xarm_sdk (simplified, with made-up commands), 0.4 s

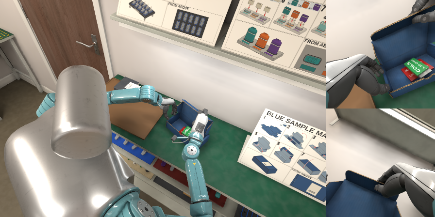R 596 -23 1005, 72 53 -46, 53 1 85, 0, tips 18 45 122, 22 56 127, 6 55 125. L 542 119 901, 1 -32 -95, -99 -15 4, 34, tips 15 -23 124, 21 -72 125, 4 -72 125. Base. Camera 37 -357 1741, 45 48 -75, 76 -65 3
right.set_servo_cartesian([595.7, -22.9, 1005.1, 118.3, -16.0, 118.0])
right.set_gripper_position(0)
right.move_thumb(17.7, 44.8, 122.0)
right.move_index(21.8, 55.9, 127.0)
right.move_middle(6.1, 55.4, 125.2)
left.set_servo_cartesian([541.6, 119.2, 901.2, 177.8, -18.4, -80.7])
left.set_gripper_position(300)
left.move_thumb(15.1, -23.0, 124.0)
left.move_index(21.1, -71.9, 125.2)
left.move_middle(4.4, -71.9, 125.0)
base.move(0.0, 0.0, 0.0)

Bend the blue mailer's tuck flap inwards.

right.set_servo_cartesian([597.6, -22.1, 985.5, 116.5, -14.6, 118.2])
right.move_thumb(17.9, 58.6, 115.8)
right.move_index(20.2, 40.1, 120.7)
right.move_middle(5.2, 49.0, 122.5)
left.set_servo_cartesian([541.0, 120.3, 887.2, 176.3, -17.6, -80.2])
left.set_gripper_position(372)
left.move_thumb(14.2, -18.7, 124.8)
left.move_index(20.8, -80.4, 126.3)
left.move_middle(3.9, -71.5, 125.2)
